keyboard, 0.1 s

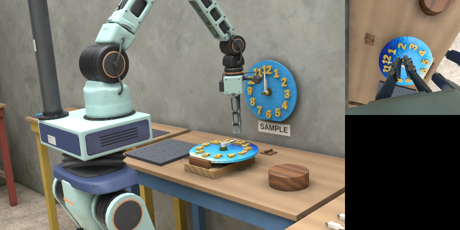R 190 398 1536, 0 100 0, -25 0 -97, 11. Base. Camera 535, -2 21 98, 100 8 0

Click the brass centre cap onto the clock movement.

> a16 f4 w4 x11
